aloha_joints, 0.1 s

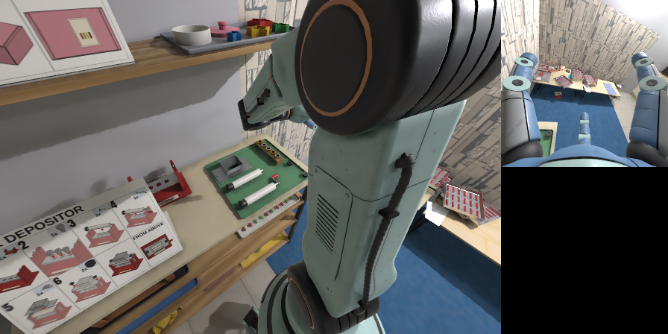R joints 24 2 124 -88 80 -128, 248 -381 1271, -30 -95 -10, -93 32 -17, 142, tips 0 -82 147, 71 41 147, -71 41 147. Torso joints 291. Base. Camera 29 154 1543, 49 -48 -73, -69 -72 0
[0.417, 0.038, 2.166, -1.531, 1.394, -2.237, 1.00, 0.000, -0.082, 0.147, 0.071, 0.041, 0.147, -0.071, 0.041, 0.147, 0.291, 0.000, 0.000, 0.000]

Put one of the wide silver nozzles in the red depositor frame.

[0.421, 0.047, 2.151, -1.507, 1.389, -2.226, 0.95, 0.000, -0.070, 0.147, 0.061, 0.035, 0.147, -0.061, 0.035, 0.147, 0.291, 0.000, 0.000, 0.000]
